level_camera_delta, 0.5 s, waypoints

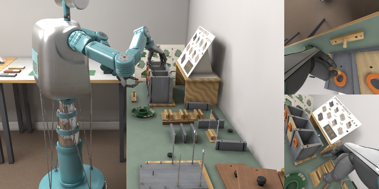R 88 484 1717, 0 100 0, 88 0 47, 60, tips 15 9 124, 24 84 126, 7 84 125. L -27 646 1911, 97 7 24, -9 -81 58, 5, tips 16 -36 124, 24 -57 125, 7 -55 125. Base. Camera 788, 1 36 93, 100 -2 0

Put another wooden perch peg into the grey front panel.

R500500500500500500499t500500500 L509538502533533496495t499491497i499504499m499506497 B500500500
